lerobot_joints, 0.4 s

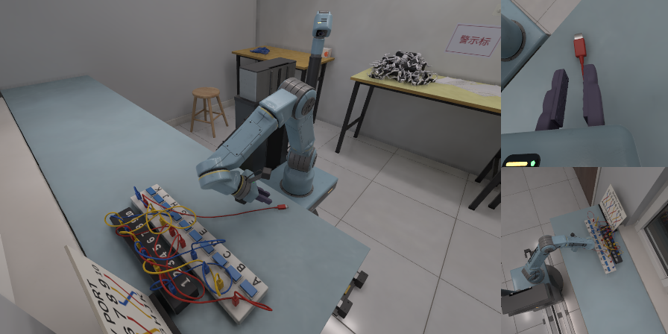R joints 71 28 -23 97 -13 134 -24, 176 -383 54, 49 63 -60, 79 -61 0, 19. Torso joints 176. Base. Camera 478 -782 555, -55 58 -60, 72 70 2
{"j1.pos": 71.0, "j2.pos": 27.7, "j3.pos": -23.3, "j4.pos": 97.1, "j5.pos": -13.1, "j6.pos": 133.6, "j7.pos": -23.8, "grip.pos": 26, "t1.pos": 176.1, "forward.pos": 0.0, "left.pos": 0.0, "turn_left.pos": 0.0}

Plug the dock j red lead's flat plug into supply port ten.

{"j1.pos": 69.6, "j2.pos": 28.2, "j3.pos": -24.4, "j4.pos": 99.5, "j5.pos": -10.3, "j6.pos": 130.3, "j7.pos": -23.1, "grip.pos": 26, "t1.pos": 176.1, "forward.pos": 0.0, "left.pos": 0.0, "turn_left.pos": 0.0}
